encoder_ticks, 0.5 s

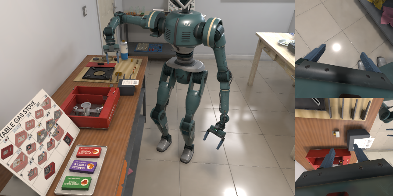R joints 52 93 -56 121 95 -69 -15, 371 -369 993, 20 22 -95, -68 74 3, 58. L joints -11 18 -1 34 -64 25 -123, 224 370 467, 51 -17 -84, -35 -94 -2, 110. Torso joints 433. Base. Camera 1485 633 1618, -71 -46 -53, -54 84 -1
2642,3106,1405,3422,3134,1261,1873,58,1927,2254,2041,2433,1321,2333,649,110,433,0,0,2048

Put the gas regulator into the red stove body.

2612,3038,1386,3293,3205,1256,1536,58,1927,2254,2041,2433,1321,2333,650,110,433,0,0,2048
